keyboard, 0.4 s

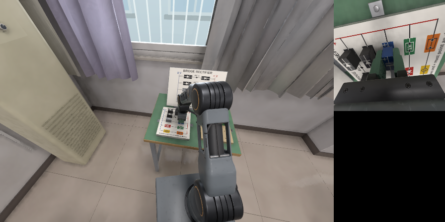R 102 653 523, 0 100 0, -17 0 -99, 18. Base. Camera 1529, 0 73 68, 100 0 0

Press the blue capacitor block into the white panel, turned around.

> f10 x9
